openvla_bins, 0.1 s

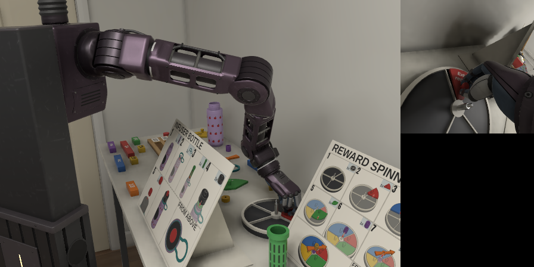R 246 212 1097, 10 94 34, 69 17 -70, 5, tips 13 30 104, 20 49 105, 5 46 104, -9 36 48, -18 35 43. Base. Camera 596, -5 -95 -31

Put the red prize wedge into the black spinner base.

129 129 128 128 127 132 0 128 128 128 128 128 128 128 128 128 128 128 128 128 128 128 128 128 128
